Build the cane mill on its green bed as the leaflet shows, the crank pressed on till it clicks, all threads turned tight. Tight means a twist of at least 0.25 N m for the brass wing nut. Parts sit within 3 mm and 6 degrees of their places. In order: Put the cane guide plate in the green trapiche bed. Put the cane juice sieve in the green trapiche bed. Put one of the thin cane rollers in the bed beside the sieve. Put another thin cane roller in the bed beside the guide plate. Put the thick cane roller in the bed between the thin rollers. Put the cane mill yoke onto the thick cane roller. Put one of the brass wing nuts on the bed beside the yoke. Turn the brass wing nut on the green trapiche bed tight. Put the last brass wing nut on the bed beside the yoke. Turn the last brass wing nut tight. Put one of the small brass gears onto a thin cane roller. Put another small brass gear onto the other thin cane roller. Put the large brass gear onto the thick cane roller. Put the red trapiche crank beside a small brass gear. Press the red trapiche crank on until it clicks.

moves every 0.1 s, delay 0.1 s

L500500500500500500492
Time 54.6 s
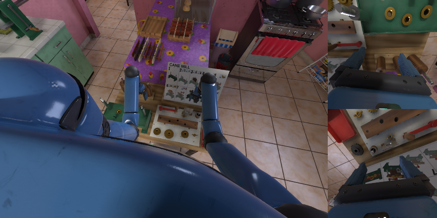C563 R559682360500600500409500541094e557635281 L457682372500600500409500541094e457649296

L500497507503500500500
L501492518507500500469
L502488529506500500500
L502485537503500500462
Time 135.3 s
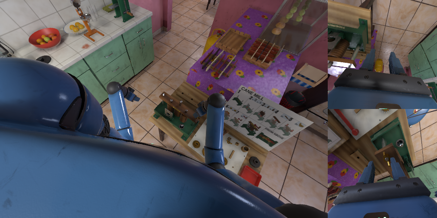C563 R557678338490598516414500449046e556648254 L451682370527590533422500563041e455652277

R519501511500500500500
R525500498
R524500487
R517500480
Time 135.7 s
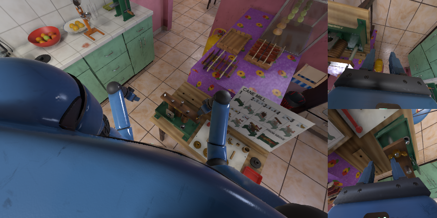C563 R565679338490598516414500449047e560648254 L452682369527590533422501563041e456652275

R507500477
R496500477
R485500482
R478500490
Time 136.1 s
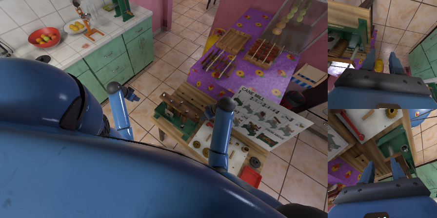C563 R565679329491598517414500449046e558650246 L452682369527590533422500563041e456652276

R478500502
R479501510
R484500518
R485501522
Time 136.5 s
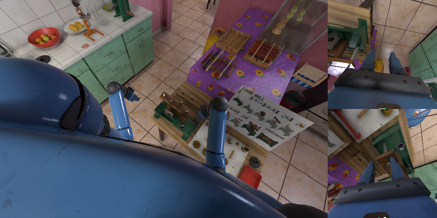C563 R559679332492598516414501450044e556650248 L451682369527590533422500563041e455652276

R491501526
R500501531
R509501529
R517501524
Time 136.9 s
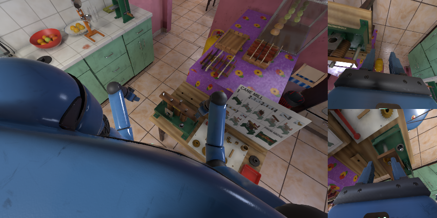C562 R560679337490599511416497446049e557648259 L451681371527590534422500563041e456652280

R521500517
R523500508
R521500499
R516500492
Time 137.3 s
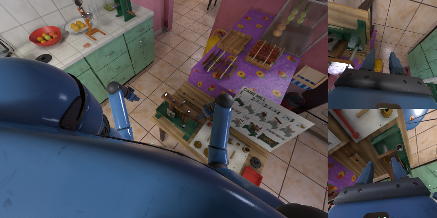C563 R565679333487598512416496446051e562649253 L453682369528590533422501563041e459652276

R507500489503504497506
R497501489
R490500499500500498500
R485499512
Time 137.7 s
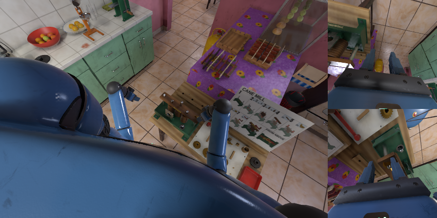C563 R560680328490598516414499449046e557650245 L451682369527590533422500563041e455652276

R484499521
R488500524
R501500523
R515500517
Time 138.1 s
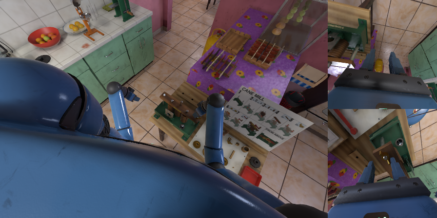C563 R556679337491598516414500449046e558649251 L452682369527590533422500563041e457652276

R524500506
R525500496
R521500488
R514500482
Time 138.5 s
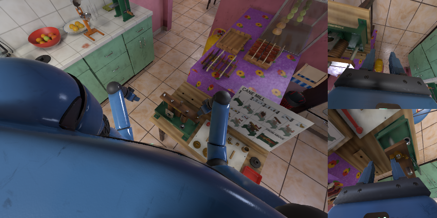C563 R565679338490598516414500449046e559648254 L451682369527590533422500563041e456652276

R505500478
R496500477
R486501481
R479501489
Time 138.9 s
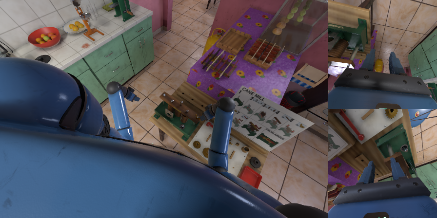C563 R564679329491598517414500449045e558650246 L452682369527590533422500563041e456652276

R478501500
R478501508
R476504508
R474508506501498502460
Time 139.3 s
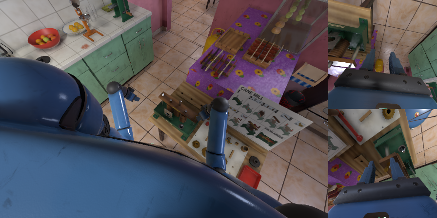C563 R558679331493598516413502450043e553650249 L450681370526590533422499563041e452652278

R475509505500498503460
R475510505500498503460
R489503505500500501460
R498500501500500501462
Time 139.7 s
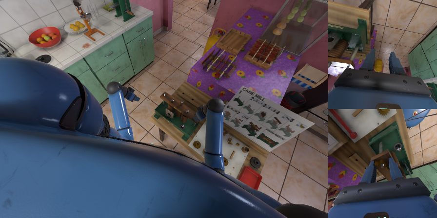C563 R557682330492598516414501449024e558650245 L452683369528590533422501563041e458652275

hold
hold
R500500497500500501500
hold
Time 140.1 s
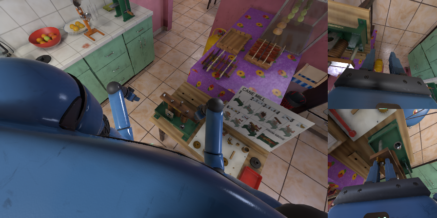C563 R555682332490598517414501449019e555650246 L451682369527590533422500563041e455652276

hold
hold
hold
hold
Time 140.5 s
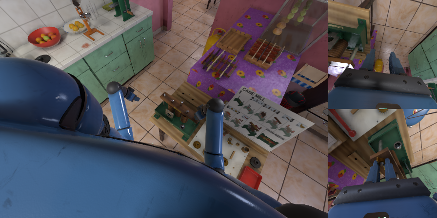C563 R555682331490598517414500448019e556650245 L452682369527590533422501563041e456652275

R502500496499518500500
R503500496499535500500
R502500495499541500500
R502500495499542500500
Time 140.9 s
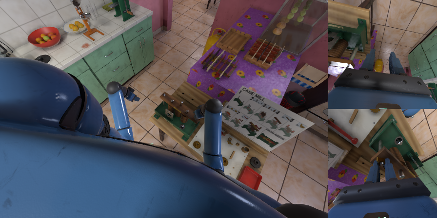C563 R556682331496598520402500480019e556650244 L452683369527590533422501563041e456652275

R501500495499541501500
R500500494499541501500
R499500494499542501500
R498500495499542501500
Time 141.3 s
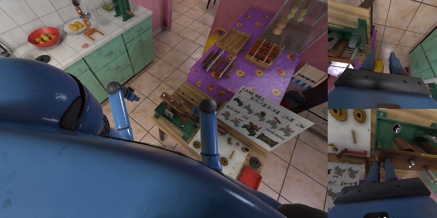C563 R556682331509598518409500541019e554650244 L451682369527590533422500563041e456652275

R497500495499541501500
R497500495499541501500
R496500496499541501500
R495500496500541501500
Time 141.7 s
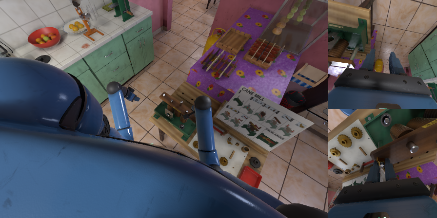C563 R556682331518598510451500587019e553649249 L451682369527590533422500563041e455652275

R495500497500541501500
R495500498500538502500
R494500499500524502500
hold
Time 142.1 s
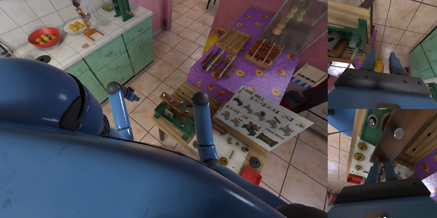C563 R557682331520598499506500600019e552648255 L451682369527590533422500563041e455652276

hold
hold
R494500501500500501537
hold
hold
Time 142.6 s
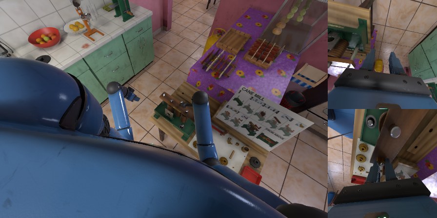C563 R557682331521598498509500600019e551648256 L451682369527590533422500563041e455652276

hold
hold
hold
hold
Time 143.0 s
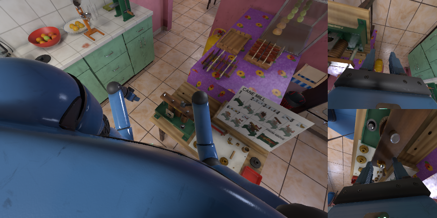C563 R556682331520598498509500600056e553647256 L452682369527590533422501563041e456652276

hold
hold
hold
hold
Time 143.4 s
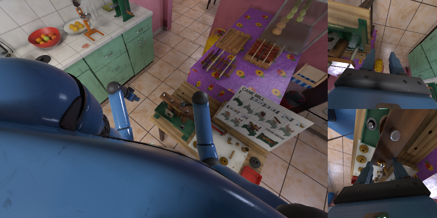C563 R556682331519598498509500600056e552648256 L452682369527590533422500563041e456652276

hold
R500500499500477502500
R500500499501453504500
R501500500500446504500
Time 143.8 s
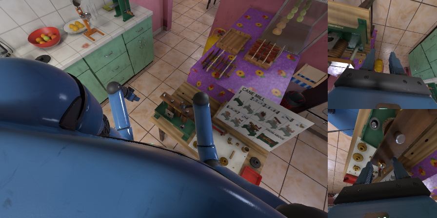C563 R556682330517598503484500599056e553648254 L452682369527590533422500563041e456652276

R500500500498445503500
R499500500497445502500
R500500500497445502500
R500500500496445501500
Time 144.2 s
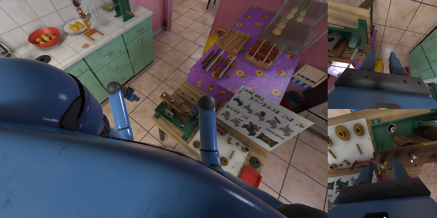C563 R556682331506599510416500554056e554649250 L452682369527590533422500563041e456652276

R500500500496445500500
R499500500496445499500
R500500499496445498500
R500500499496445498500
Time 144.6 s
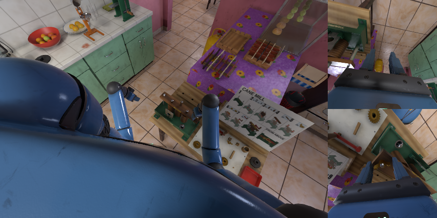C563 R556682331499600506404501472056e555649251 L452682369527590533422500563041e456652276

R500500500496445497500
R500499500498445497500
R500499500500445499500
R500500500500445499500
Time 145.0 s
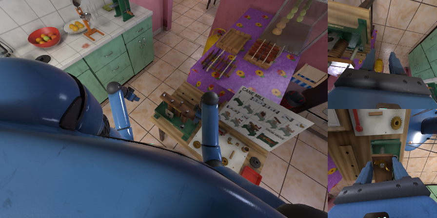C563 R556682331500600501457501410056e555648254 L452682369527590533422500563041e456652276

R500500500500449499460
R500500500500469500460
R500500499500490500460
hold
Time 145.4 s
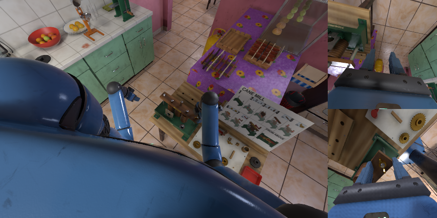C563 R556682331500600501515501401056e555648254 L452682369527590533422500563041e456652276

hold
R500500500500500500460
R500500500500500500471
hold
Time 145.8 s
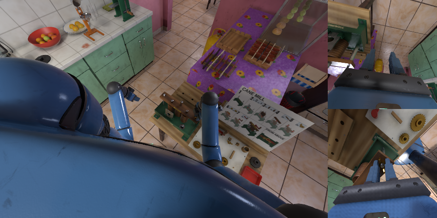C563 R556682331500600501515501401019e555648254 L452682369527590533422500563041e456652276

hold
hold
R500499500500517500500
R500499500500535501500
R500499500500541501500
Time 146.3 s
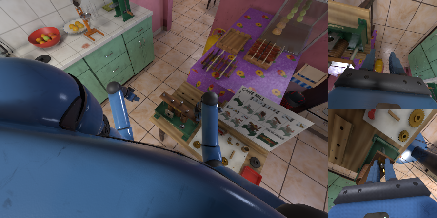C563 R556682331500600501497501400019e555648254 L452682369527590533422500563041e456652276

R500499500500541500500
R500499500500541500500
R500499500500540501500
R500499500500540501500
